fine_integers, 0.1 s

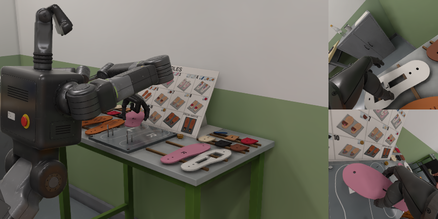R 450 -5 91, 0 -1 -100, 67 -74 1, 75, tips 15 3 124, 24 94 126, 6 92 125, -10 43 56, -22 42 51. L 435 425 45, 0 0 -100, 0 -100 0, 90, tips 15 6 124, 24 -100 125, 6 -100 125, -10 -40 66, -21 -39 60. Base. Camera -690 -1274 582, 70 67 -26, 69 -72 -1
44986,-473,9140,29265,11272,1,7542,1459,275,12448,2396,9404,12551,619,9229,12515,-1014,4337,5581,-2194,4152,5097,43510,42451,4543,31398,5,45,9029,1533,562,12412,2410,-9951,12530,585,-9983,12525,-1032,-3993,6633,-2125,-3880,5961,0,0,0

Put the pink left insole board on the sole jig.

45277,2060,9238,30719,6426,95,6090,1614,2398,12413,2347,8244,12646,569,8157,12435,-1027,4365,5560,-2128,4077,5164,43516,42441,4537,31400,0,49,9091,1515,625,12456,2415,-9955,12528,588,-9963,12526,-1032,-3996,6672,-2090,-3866,5948,-3,-9,-2
